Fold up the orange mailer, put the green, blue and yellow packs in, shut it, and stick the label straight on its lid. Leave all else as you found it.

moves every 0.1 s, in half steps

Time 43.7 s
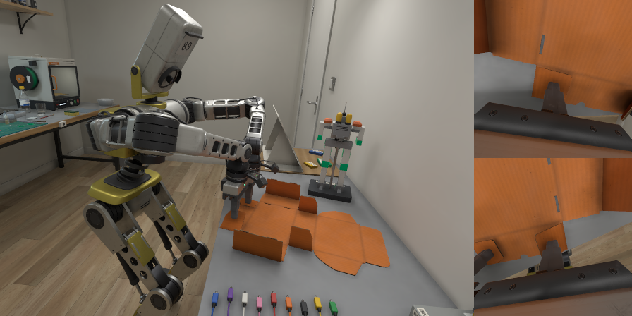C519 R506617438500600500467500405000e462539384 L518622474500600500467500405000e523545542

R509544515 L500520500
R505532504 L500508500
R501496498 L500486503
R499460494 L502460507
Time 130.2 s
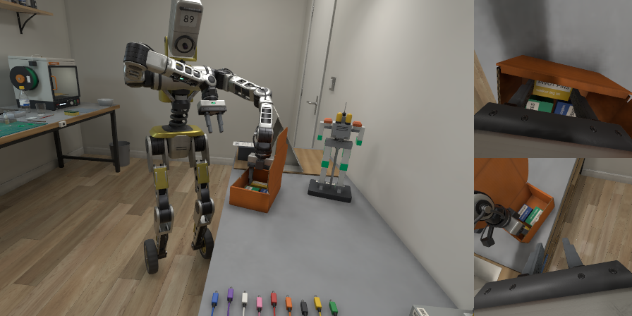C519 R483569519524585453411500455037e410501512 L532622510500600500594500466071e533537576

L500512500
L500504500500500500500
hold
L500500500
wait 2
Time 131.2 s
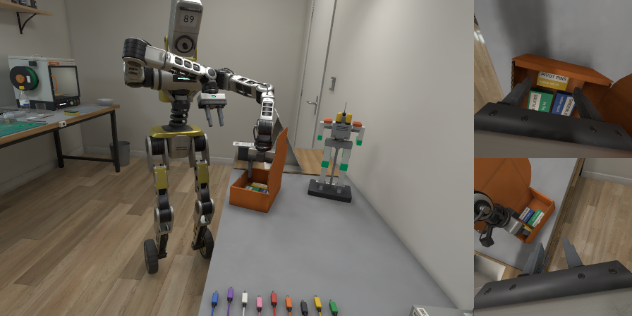C519 R483560519524585453411500455037e408497512 L532610510500600500594500466081e536531578

R500468500 L474418541
L452452574
Re502500501 L441468591e541462560
R500500500 L437470596
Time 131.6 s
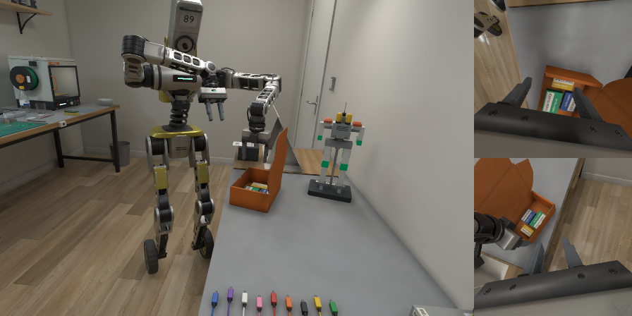C519 R483556519524585453411500455037e407495513 L523596523501600499594499466081e545521589

L435470597
L437472596
L444476584
L457482565
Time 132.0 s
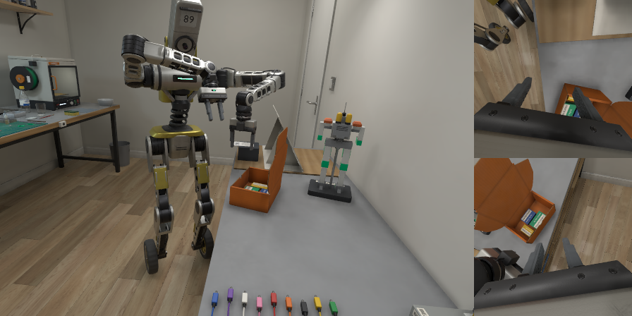C519 R483556519524585453411500455037e407495513 L510590543501600499594499466081e550516600

L475490536
L491498514
hold
hold
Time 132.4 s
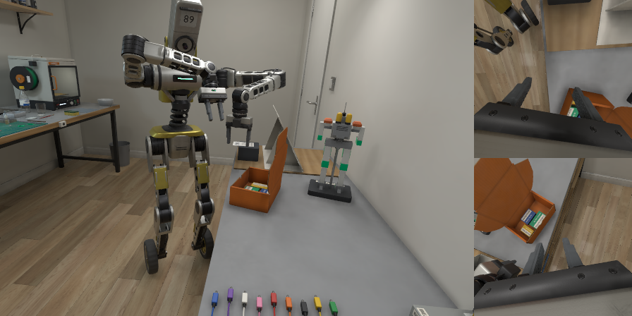C519 R483556519524585453411500455037e407495513 L506589548500600500594500466081e551516602

hold
hold
B500500494
B500500484
B500500471
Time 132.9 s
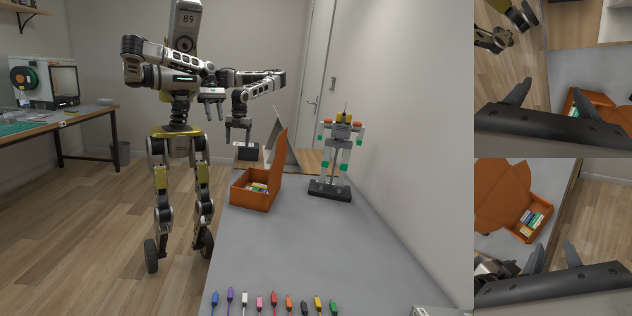C519 R481556518523585452410500457037e405495513 L505589546500600500593500464081e551516599

R498500499 L498500499 B500500460
R497500497 B500500450
L498500499 B500500441
B500500434
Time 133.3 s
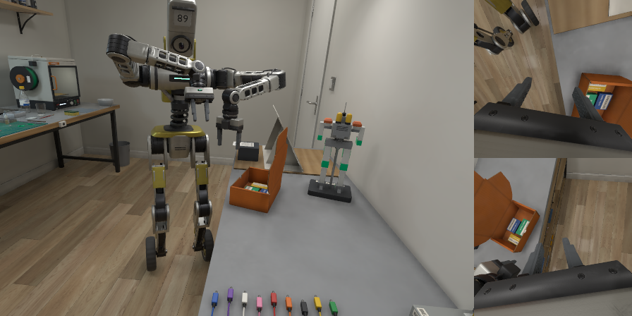C519 R466556511516585449404500471037e390495517 L494589535500600500587500451081e547516581

L498500499 B500500429
B500500425
B500500424
B500500425
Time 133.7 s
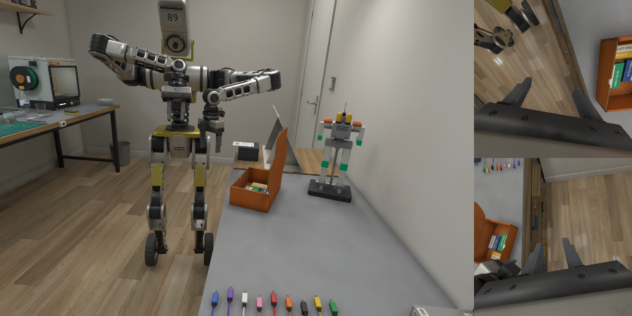C519 R442556504504585447400500493037e369495528 L474589522500600500574500432081e536516554

B500500429
B500500434
B500500441
B500500449
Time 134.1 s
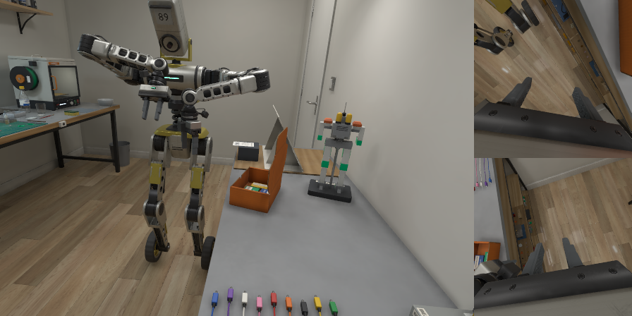C519 R419556503493585448401500513037e353495541 L454589514500600500558500419081e522516532

B500500459
B500500471
L502500501 B500500483
R503500500 L504500501 B501500494
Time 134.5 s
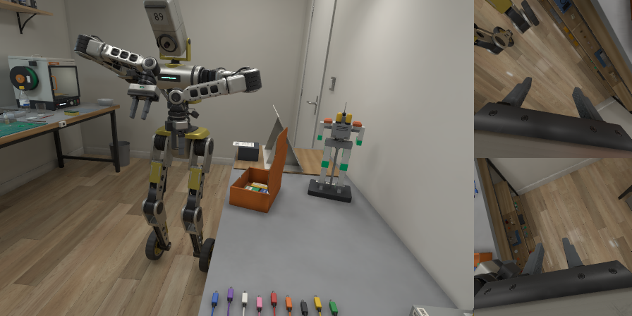C519 R408556505488585448403500523037e346495549 L445589512500600500550500413081e514516524

L503500500 B508500500
B519500501
B532500500
B542500500
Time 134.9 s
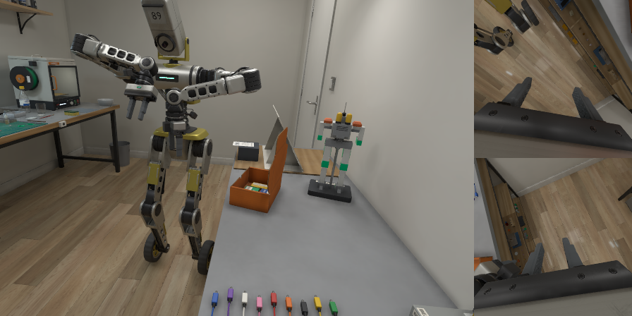C519 R408556500488585448403500523037e345495541 L444589507500600500550500413081e512516516

R500502497 B551500500
B557500500
B561500500
B563500500
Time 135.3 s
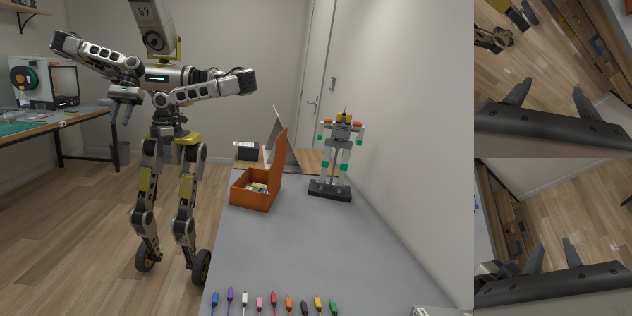C519 R402556477488585448403500523037e339495517 L438589484500600500550500413081e506516493

B563500500
B561500500
B556500500
B548500500
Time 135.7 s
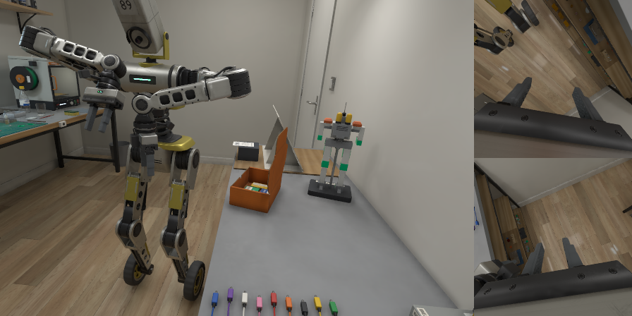C519 R396556450488585449403500523037e333495491 L432589457500600500550500414081e500516466

B539500500
B529500500
B518500500
hold
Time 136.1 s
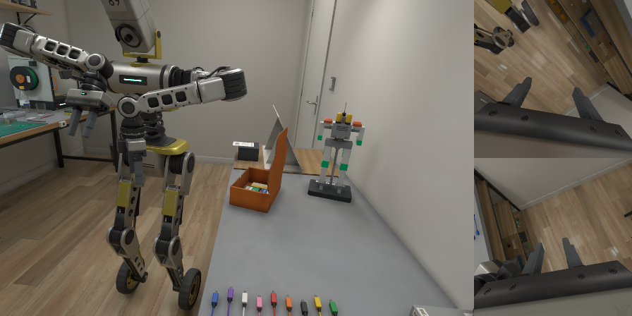C519 R392556433488585449403500523037e330495478 L428589440500600500550500414081e497516453

B500500504
B499500511
B500500519
B501500525
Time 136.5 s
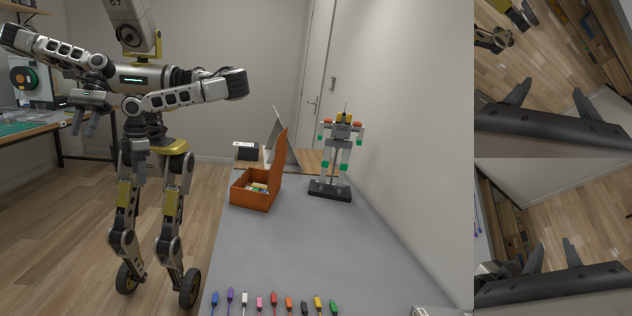C519 R394556434489585448402500521037e332495475 L430589441500600500552500415081e500516456

B501500532
R502500501 L502498501 B500500539
R503500500 B500500545
B500500551
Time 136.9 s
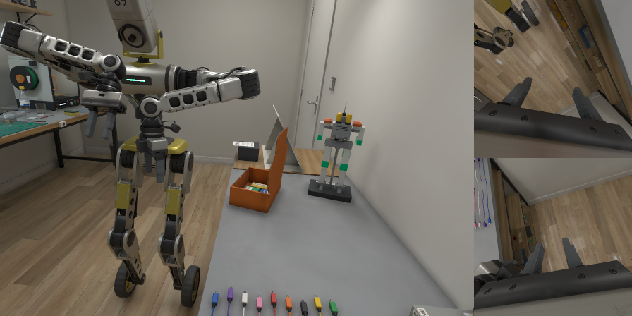C519 R408556432496585447400500508037e340495467 L443589445500600500562500422081e509516467

B500500556
B500500561
B500500566
B500500571
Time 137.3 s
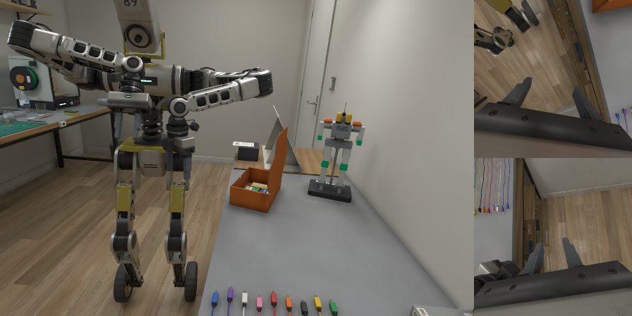C519 R429556434505585447401500490037e356495455 L461589453500600500576500435081e522516487

L502502501 B500500574
R502500501 B500500577
B500500579
B500500581
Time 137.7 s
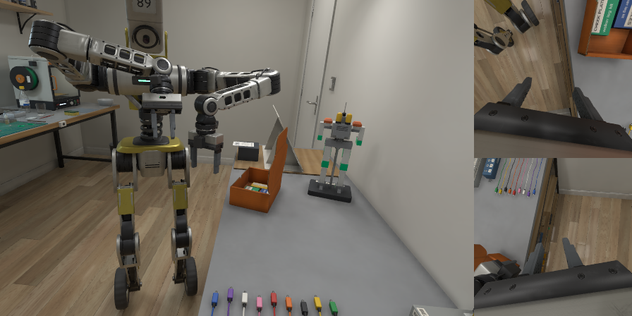C519 R454556442518585450406500467037e378495445 L481589468500600500589500454081e532516515

B500500582
B500500582
B500500582
B500500582
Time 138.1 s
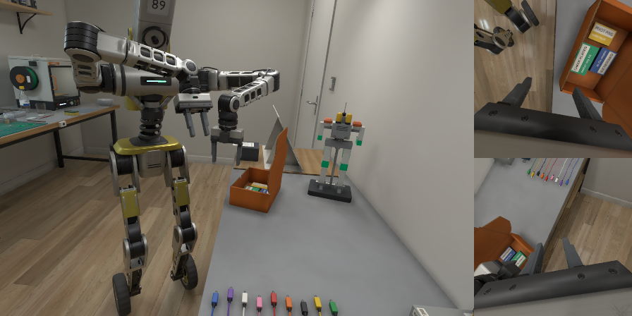C519 R478556457530585456417500444037e403495441 L497589488500600500598500478081e535516547

B500500580
B500500578
B500500576
B500500572
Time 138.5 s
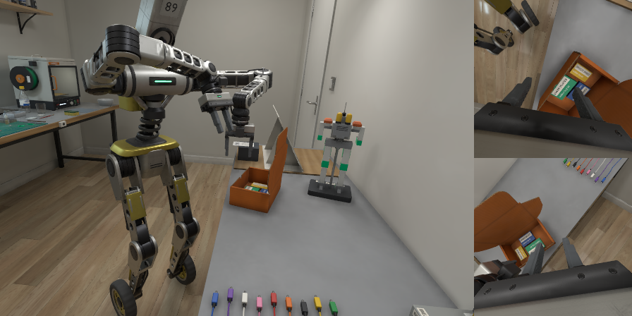C519 R497556476539585465433500426037e428495442 L508589511500600500600500502081e530516577

B500500568
B500500564
B500499560
B500500554
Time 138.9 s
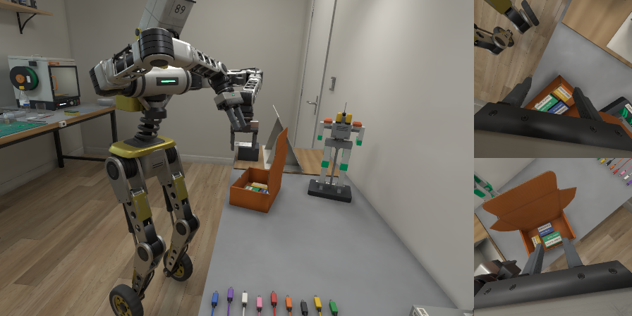C519 R508556494546585473449500414037e448495448 L512589531500600500597500522081e520516601

B500500548
B500500542
R500500497 L501500498 B500500536
B500500529
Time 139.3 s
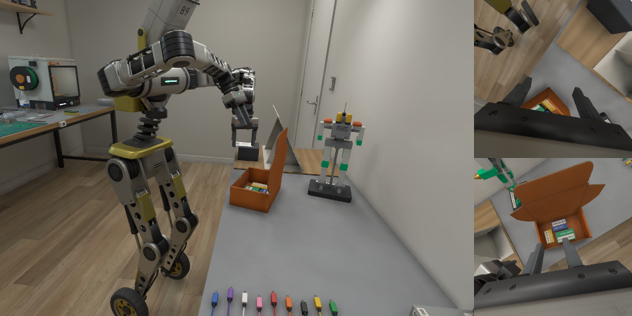C519 R514556508549585479461500408037e460495454 L513589545500600500594500535081e512516615

B500500522
L498500499 B500500515
R498500499 B500500508
hold
